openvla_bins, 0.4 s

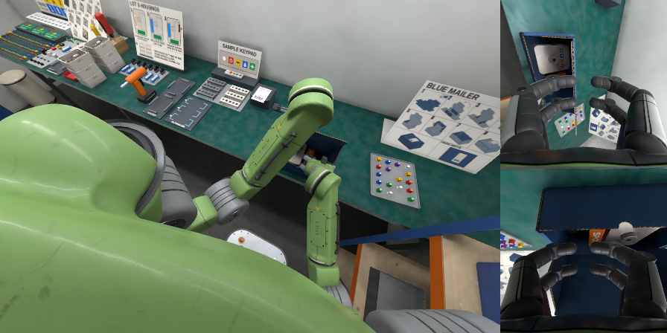R 273 -11 687, 30 -23 92, -91 -37 20, 17, tips 18 -17 131, 18 17 131, -18 17 131, -18 -17 131. L 179 -148 555, 27 -14 95, 33 -91 -23, 18, tips 18 17 130, 18 -17 130, -18 -17 130, -18 17 130. Base. Camera 720, 0 -47 -88

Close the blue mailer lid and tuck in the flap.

136 124 153 128 128 128 10 128 129 128 128 124 128 128 124 128 128 132 128 126 139 140 140 133 125 14 128 126 128 128 131 128 128 131 128 128 124 128 128 128 128
